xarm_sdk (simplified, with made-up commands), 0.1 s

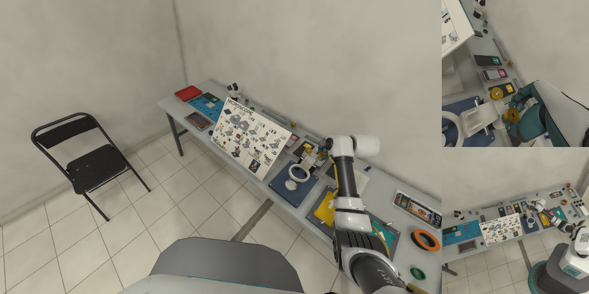R 572 -413 204, 7 -4 -100, 99 -9 7, 24, tips 14 25 124, 24 63 125, 7 66 125, -10 43 56, -22 42 51. Base. Camera 70 3 783, 65 7 -76, 10 -99 0
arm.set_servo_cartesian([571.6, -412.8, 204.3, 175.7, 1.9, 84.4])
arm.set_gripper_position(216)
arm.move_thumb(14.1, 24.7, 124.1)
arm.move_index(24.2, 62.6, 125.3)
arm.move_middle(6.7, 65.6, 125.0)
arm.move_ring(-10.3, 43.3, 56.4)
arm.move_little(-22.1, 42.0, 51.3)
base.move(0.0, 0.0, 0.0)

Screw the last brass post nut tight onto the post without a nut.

arm.set_servo_cartesian([571.6, -412.9, 199.6, 175.8, 1.9, 84.3])
arm.set_gripper_position(87)
arm.move_thumb(16.0, 36.7, 121.2)
arm.move_index(23.0, 57.0, 124.0)
arm.move_middle(6.5, 60.0, 123.0)
arm.move_ring(-10.4, 43.5, 56.1)
arm.move_little(-21.7, 42.0, 51.3)
